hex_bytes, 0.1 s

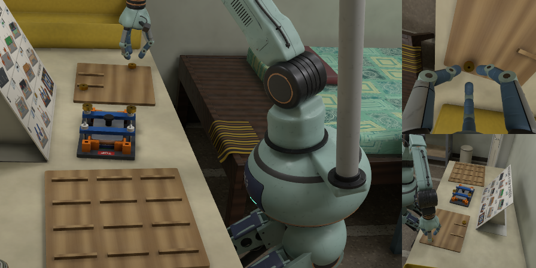R -130 777 1938, 0 100 0, -100 0 5, 33, tips 0 -25 147, 21 12 147, -22 13 147. Base. Camera 837, 5 47 88, 99 -11 0

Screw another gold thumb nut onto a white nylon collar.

7FE7FF854800800800C30800800800800800800800800800800800800
